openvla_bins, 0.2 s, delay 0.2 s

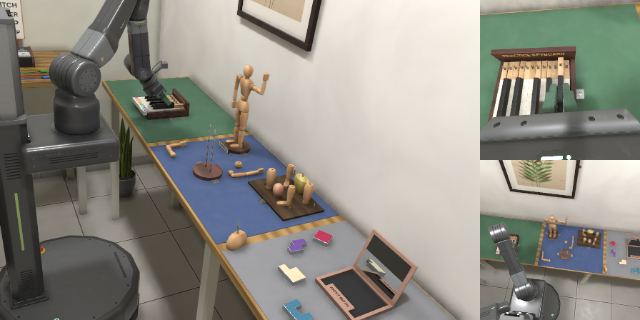R -307 -248 1880, 43 55 72, 53 49 -69, 10. Base. Camera 799, 13 -87 -48

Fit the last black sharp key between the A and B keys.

127 131 130 126 127 130 0 128 128 128
